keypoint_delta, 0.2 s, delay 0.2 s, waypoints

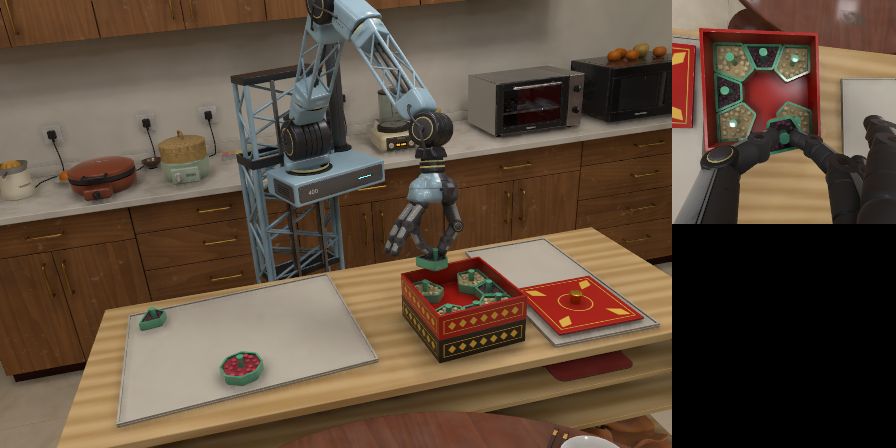R 186 595 1216, -3 95 -31, -98 -10 -19, 10, tips 0 -17 176, 30 108 169, 0 16 178, -30 106 170. Base. Camera 782, -3 39 92, 100 9 0

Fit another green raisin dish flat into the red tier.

R537510505477499497496501507t500503499i500498500m500494498r500500500 B500500500
